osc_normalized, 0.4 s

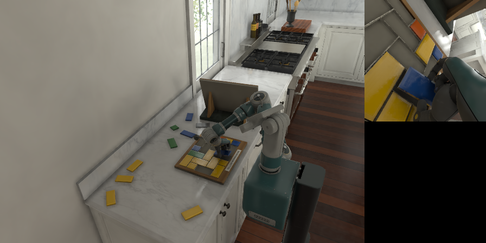R 384 -344 37, -26 0 -97, 1 -100 0, 26, tips 17 20 107, 16 76 107, 6 45 63, -10 43 56, -22 42 50. Base. Camera -98 814 1110, 45 -70 -55, -86 -51 -6

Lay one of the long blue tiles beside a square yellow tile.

[0.004, 0.005, -0.081, 0.003, 0.006, 0.000, 0.79, 0.000, 0.000, 0.000, 0.000, 0.000, 0.000, 0.000, 0.000, 0.000, 0.000, 0.000, 0.000, 0.000, 0.000, 0.000, 0.000, 0.000, 0.000]
